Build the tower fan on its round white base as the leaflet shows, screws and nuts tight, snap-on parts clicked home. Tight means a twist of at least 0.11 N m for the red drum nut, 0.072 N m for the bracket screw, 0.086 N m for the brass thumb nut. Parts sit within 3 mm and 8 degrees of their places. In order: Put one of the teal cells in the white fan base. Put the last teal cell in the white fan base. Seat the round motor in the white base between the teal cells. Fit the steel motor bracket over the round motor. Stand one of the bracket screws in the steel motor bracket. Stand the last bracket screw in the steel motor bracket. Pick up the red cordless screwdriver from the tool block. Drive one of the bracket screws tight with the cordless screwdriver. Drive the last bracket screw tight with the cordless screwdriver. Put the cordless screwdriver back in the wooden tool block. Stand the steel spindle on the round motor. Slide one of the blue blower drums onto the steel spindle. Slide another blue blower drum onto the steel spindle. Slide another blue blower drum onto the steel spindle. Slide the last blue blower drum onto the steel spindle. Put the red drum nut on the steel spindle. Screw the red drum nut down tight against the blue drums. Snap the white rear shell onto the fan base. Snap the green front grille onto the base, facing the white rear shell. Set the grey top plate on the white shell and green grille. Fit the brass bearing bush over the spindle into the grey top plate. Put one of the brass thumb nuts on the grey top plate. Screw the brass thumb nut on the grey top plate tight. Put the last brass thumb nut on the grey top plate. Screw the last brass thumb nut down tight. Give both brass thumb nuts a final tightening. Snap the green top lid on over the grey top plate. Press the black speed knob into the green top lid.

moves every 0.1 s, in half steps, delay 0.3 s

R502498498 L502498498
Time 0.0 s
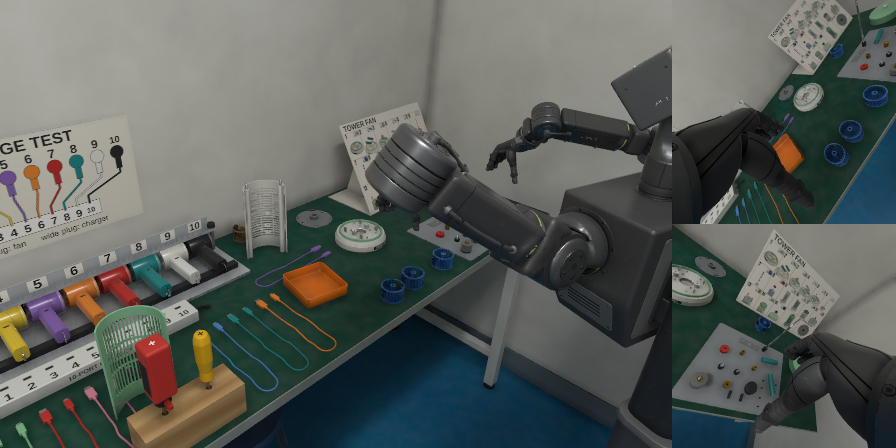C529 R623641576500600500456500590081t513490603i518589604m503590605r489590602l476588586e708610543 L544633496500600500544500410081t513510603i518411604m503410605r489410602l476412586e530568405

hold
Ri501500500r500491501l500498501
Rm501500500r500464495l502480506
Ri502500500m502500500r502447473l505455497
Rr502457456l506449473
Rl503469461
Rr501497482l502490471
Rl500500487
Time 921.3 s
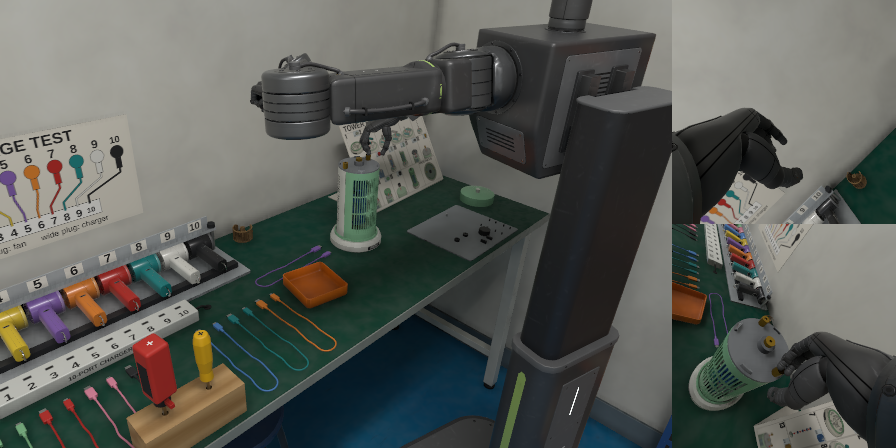C529 R537631590499600503400499507025t512520604i517558605m503558605r489559602l477561592e632565591 L470591536476591535550542425023t513485604i513436605m506463562r492467555l482467550e492553427

hold
Rm501503502
hold
Ri501503502m500504502
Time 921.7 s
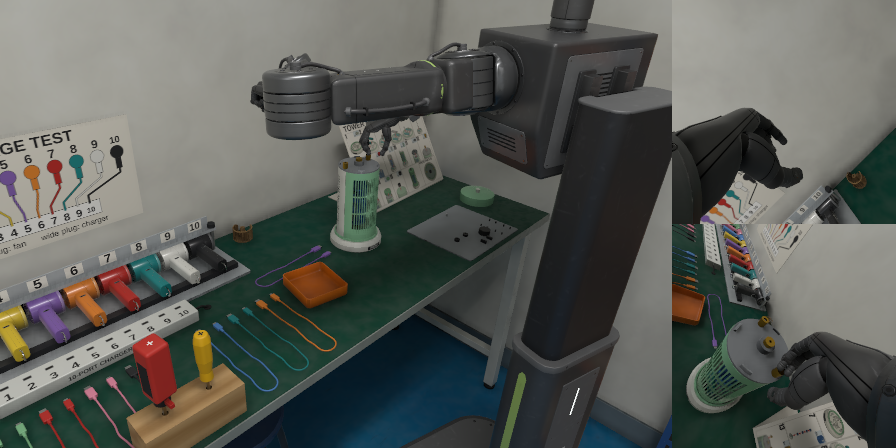C529 R537632590497600504400497507024t512520604i518557604m504557604r489559602l477561592e632566591 L470591535476591535550542425023t513485604i513436605m506463562r492467555l482467550e492553428

hold
R506532497499506494500m500505502
R506532497501512492500i501504503
R507534495501516492500m500506502
R507534495501518492500i501506503
R507536495501520494500m500505502
R507536495501518492500i501508502
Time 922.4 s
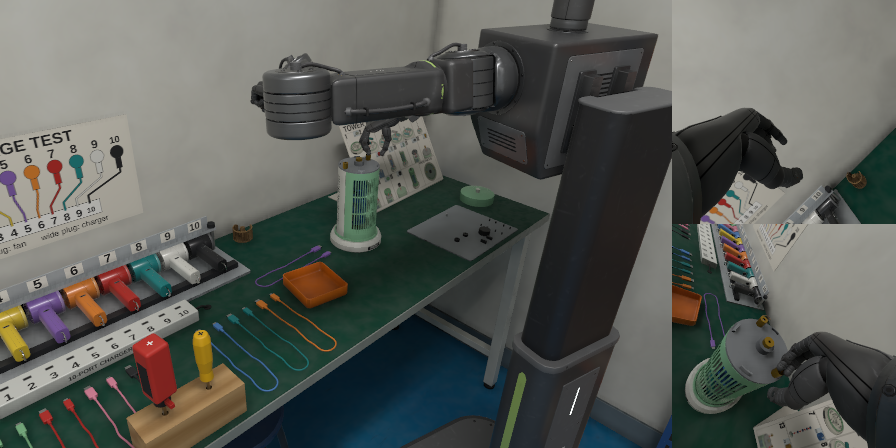C529 R537632590497600504401497511024t512520604i518556604m504557605r489559602l477561592e632566591 L470590535476591535550542425023t513485604i513436605m506463562r492467555l482467550e492553428

R506536497499514492500
Ri501509502
Ri502509502
Rm500502501
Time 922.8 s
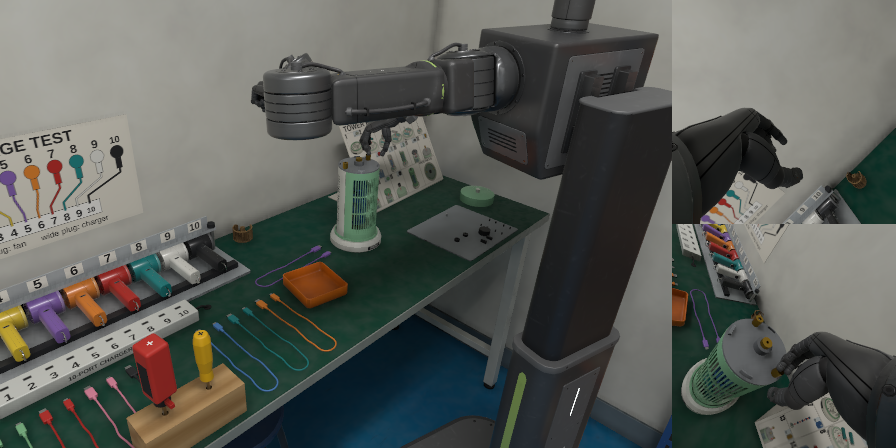C529 R537631589497600505402496521025t512520604i517556605m504560605r489559602l477561592e632567590 L470590535476591535550542425023t513485604i513436605m506463562r492467555l482467550e492553428

Ri502509502
Ri502510502m499501501
R504536498499504494500
R504536498497510494500i502511502m499500501
R502536496497514494500
R502536496497518492500
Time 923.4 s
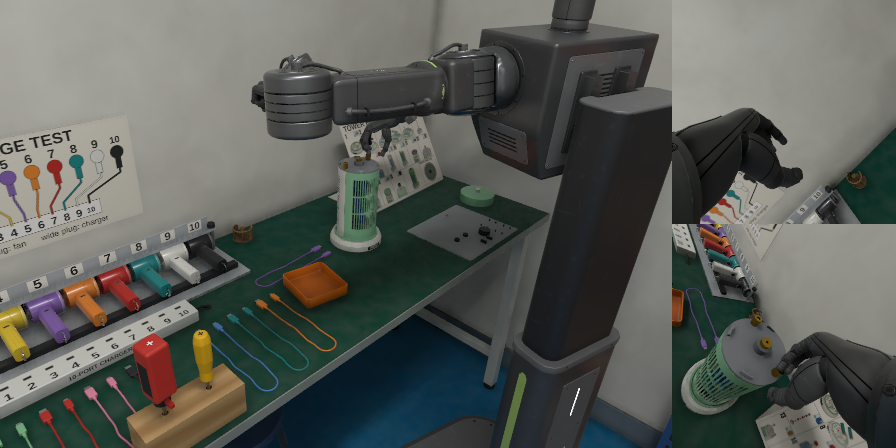C529 R537631589498600505403497523026t512520604i517557605m504561605r489559602l477561592e632568590 L470590535476591535550542425023t513485604i513436605m506463562r492467555l482467550e492553428

R502536496497518492500i503512502m500499501
R502536496497520492500i503513503
R504536496497516494500i503514503m500498502
hold
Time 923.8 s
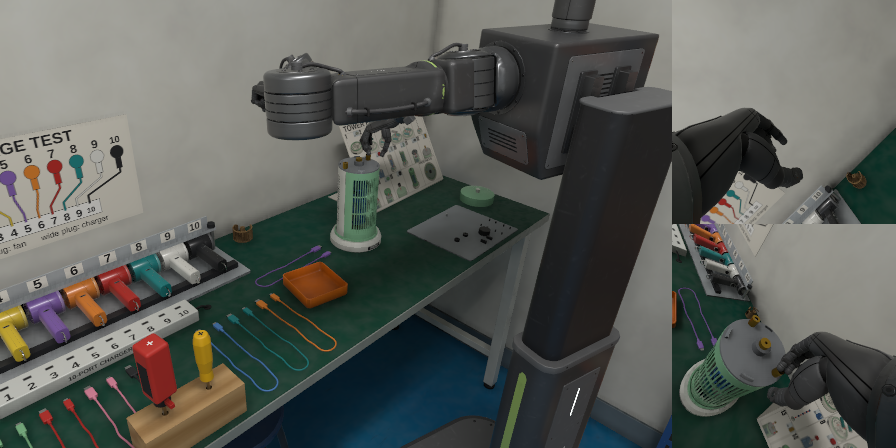C529 R537632589498600505404496529025t512520604i517556605m503561605r489559602l477561592e632569590 L470590535476591535550542425023t513485604i513436605m506463562r492467555l482467550e492553428

R504536498497506494500i504516502
Rm499497501
Ri504517502
Rm499496500
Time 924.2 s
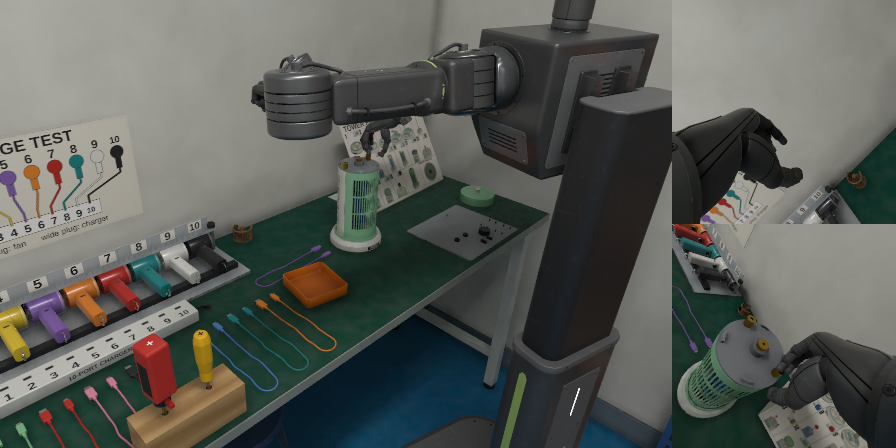C529 R536631588498600506407496538025t512520604i517555605m504561606r489559602l477561592e631570590 L470590535476591535550542425023t513485604i513436605m506463562r492467555l482467550e492553428

Ri503517501
R504536498497506492500i503518501
R502536498497512492500m500495500
R502536496497518492500i503518502
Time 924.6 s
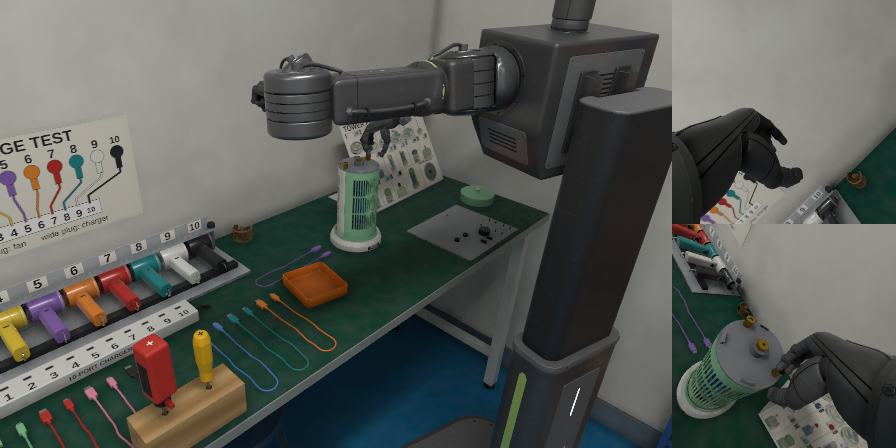C529 R536631588498600506408496539026t512520604i518556605m503561606r489559602l477561592e631570589 L470590535476591535550543425023t513485604i513436605m506463562r492467555l482467550e492553428

R502536496497520492500i503519502m500494501
R502536496499520492500
R502536496499520492500i503520501m500493500
hold
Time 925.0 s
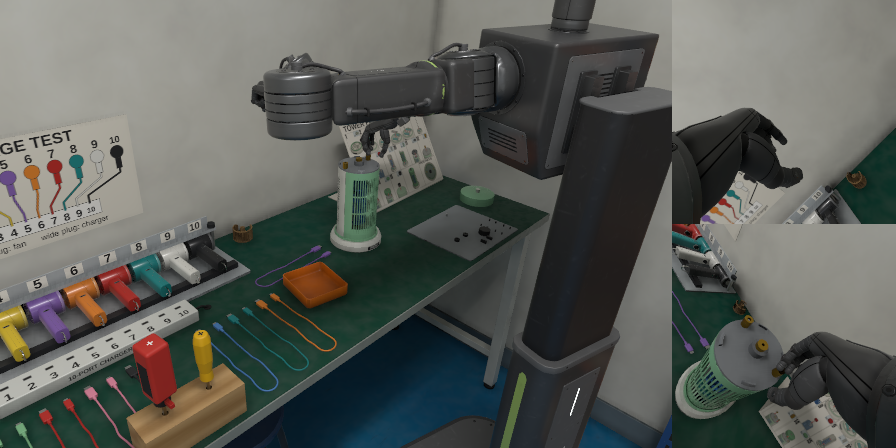C529 R536632588499600506410496544026t512520604i518556605m503561605r489559602l477561592e630571589 L470590535476591535550542425023t513485604i513436605m506463562r492467555l482467550e492553428

Ri503521501m500492500
Rm500491500
Ri503522502
Rm500490500
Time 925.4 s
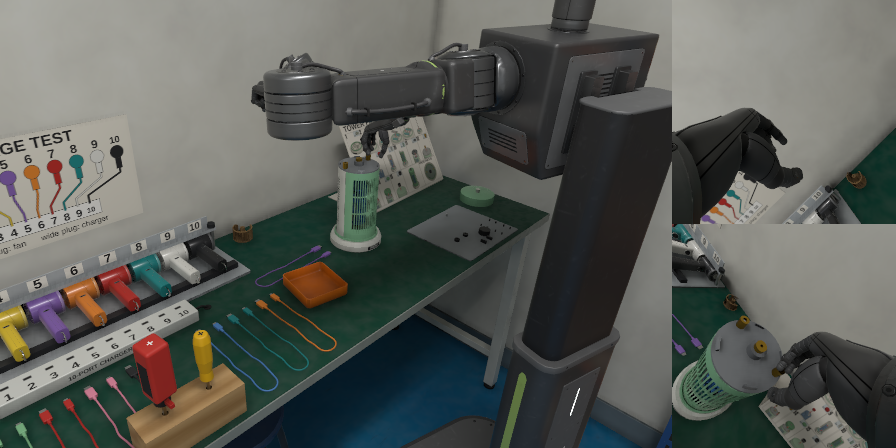C529 R536632587500600508415496553026t512520604i518556604m503561605r489559602l477561592e628572588 L470590535476591535550542425023t513485604i513436605m506463562r492467555l482467550e492553428

Ri503523502
R504536500495504493500m500489500
R502536500495510493500i503524501
R502538498495516493500m500488499
R500536498495520491500m501488499
R500536498495520493500i503525501m501487499
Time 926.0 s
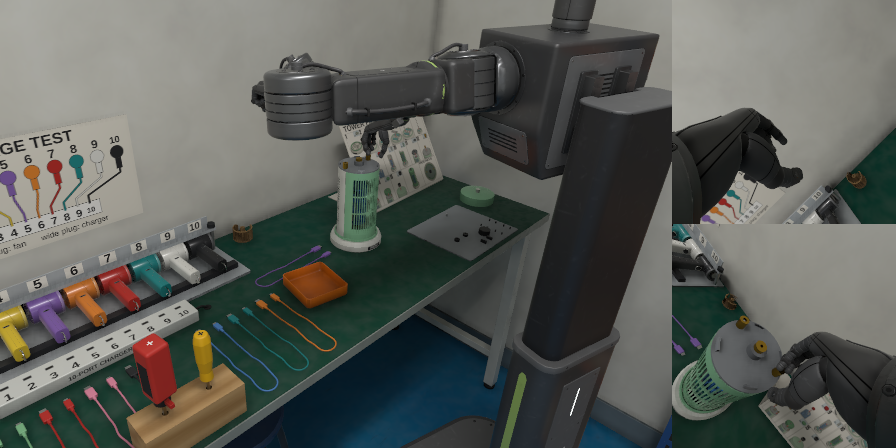C529 R536631587500600508415496553026t512520604i518556605m503562606r489559602l477561592e628572588 L470590535476591535550543425023t513485604i513436605m506463562r492467555l482467550e492553428

R500536498495520493500
R502536498495518493500i503526500m501486498
Ri503527500
Rm500485497
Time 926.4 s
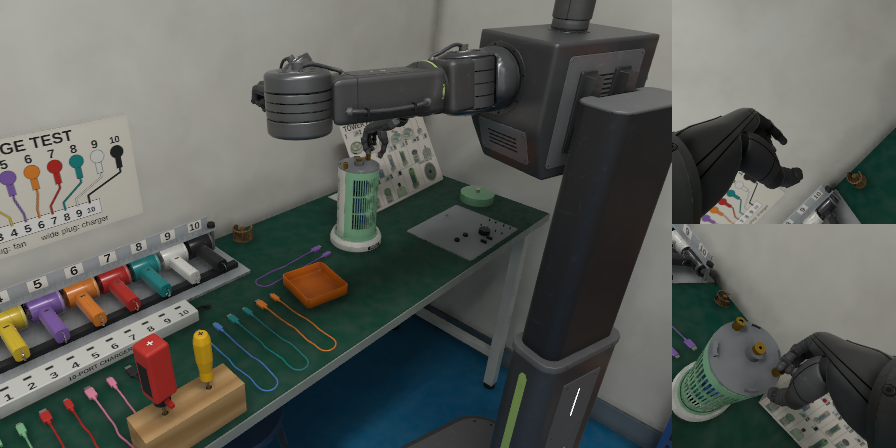C529 R536631587501600508421496561026t512520604i518556605m503562606r489559602l477561592e626573587 L470590535476591535550543425023t513485604i513436605m506463562r492467555l482467550e492553428

Ri503525500m500486497
Rm500485497
Rm501485497
hold
